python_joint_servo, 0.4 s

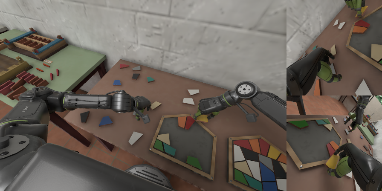R joints 63 46 -75 86 105 -72 -75, 454 -178 61, 3 -4 -100, -29 96 -5, 34, tips 15 14 124, 15 81 125, 6 45 62, -10 43 56, -22 42 51. L joints 48 50 -75 130 29 -71 58, 384 116 61, -2 0 -100, -92 38 2, 41, tips 15 -8 125, 15 -85 125, 6 -44 74, -10 -40 66, -21 -39 60. Torso joints 463. Base. Camera 95 23 604, 59 19 -79, 31 -95 0
right.servo_j([1.106, 0.798, -1.316, 1.503, 1.832, -1.254, -1.317])
right.gripper.move(0.034)
right.move_thumb(0.015, 0.014, 0.124)
right.move_index(0.015, 0.081, 0.125)
right.move_middle(0.006, 0.045, 0.062)
right.move_ring(-0.010, 0.043, 0.056)
right.move_little(-0.022, 0.042, 0.051)
left.servo_j([0.834, 0.875, -1.312, 2.267, 0.499, -1.236, 1.008])
left.gripper.move(0.041)
left.move_thumb(0.015, -0.008, 0.125)
left.move_index(0.015, -0.085, 0.125)
left.move_middle(0.006, -0.044, 0.074)
left.move_ring(-0.010, -0.040, 0.066)
left.move_little(-0.021, -0.039, 0.060)
torso.move(0.463)
base.move(0.000, 0.000, 0.000)

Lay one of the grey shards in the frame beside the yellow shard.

right.servo_j([1.146, 0.650, -1.372, 1.449, 1.819, -1.587, -1.812])
right.gripper.move(0.019)
right.move_thumb(0.016, 0.030, 0.122)
right.move_index(0.016, 0.067, 0.123)
right.move_ring(-0.011, 0.043, 0.056)
right.move_little(-0.021, 0.041, 0.051)
left.servo_j([0.780, 0.878, -1.268, 2.240, 0.378, -1.375, 1.244])
left.gripper.move(0.040)
left.move_middle(0.006, -0.043, 0.073)
